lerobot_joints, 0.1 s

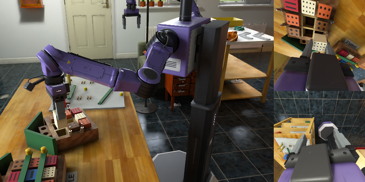R joints 144 36 41 88 100 101 -142, 529 -245 278, 0 0 -100, -62 -79 0, 94. L joints 127 117 77 86 -54 -141 -95, 244 711 140, -1 0 -100, -89 46 1, 44. Torso joints 740. Base. Camera -406 1239 596, 47 -78 -42, -86 -52 0
{"right_j1.pos": 144.2, "right_j2.pos": 36.0, "right_j3.pos": 41.4, "right_j4.pos": 88.4, "right_j5.pos": 100.3, "right_j6.pos": 101.1, "right_j7.pos": -141.7, "right_grip.pos": 100, "left_j1.pos": 127.0, "left_j2.pos": 117.1, "left_j3.pos": 77.4, "left_j4.pos": 86.3, "left_j5.pos": -53.8, "left_j6.pos": -141.1, "left_j7.pos": -94.6, "left_grip.pos": 47, "t1.pos": 740.3, "forward.pos": 0.0, "left.pos": 0.0, "turn_left.pos": 0.0}

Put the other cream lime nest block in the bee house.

{"right_j1.pos": 144.2, "right_j2.pos": 36.0, "right_j3.pos": 41.4, "right_j4.pos": 88.4, "right_j5.pos": 100.3, "right_j6.pos": 101.1, "right_j7.pos": -141.7, "right_grip.pos": 100, "left_j1.pos": 130.0, "left_j2.pos": 118.9, "left_j3.pos": 72.4, "left_j4.pos": 86.5, "left_j5.pos": -59.5, "left_j6.pos": -135.8, "left_j7.pos": -99.2, "left_grip.pos": 41, "t1.pos": 740.4, "forward.pos": 0.0, "left.pos": 0.0, "turn_left.pos": 0.0}
